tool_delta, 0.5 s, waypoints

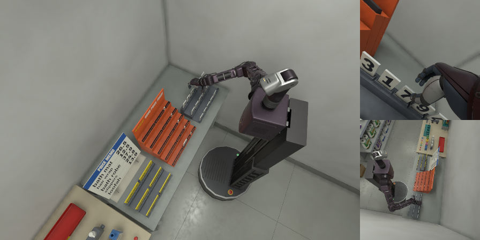R 88 1302 920, -11 99 7, -86 -13 48, 26, tips 13 20 105, 20 59 106, 5 59 106, -9 34 55, -18 33 50. Base. Camera 1483, -1 90 45, 100 1 0

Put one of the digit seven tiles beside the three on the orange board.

R501498504500500500501t500500500i500500500m500500500r500500500l501500499
